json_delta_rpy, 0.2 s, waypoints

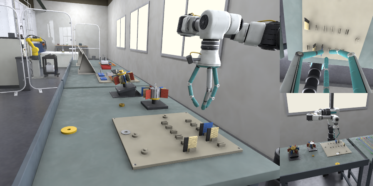R 438 -55 964, 0 -1 -100, -30 -95 1, 23, tips 0 -18 199, 15 9 200, -15 9 199. Base. Camera 809 557 1179, -20 -95 -25, -98 20 4

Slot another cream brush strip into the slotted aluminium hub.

{"arm": {"position": {"x": -13.3, "y": 33.9, "z": -10.0}, "rotation": {"roll": 0.5, "pitch": 0.2, "yaw": 13.0}, "index": {"index_x": 0.0, "index_y": 0.1, "index_z": 0.1}, "middle": {"middle_x": 0.0, "middle_y": -0.5, "middle_z": 0.0}}, "base": {"forward": 0.0, "left": -0.1, "turn_left": 0.0}}
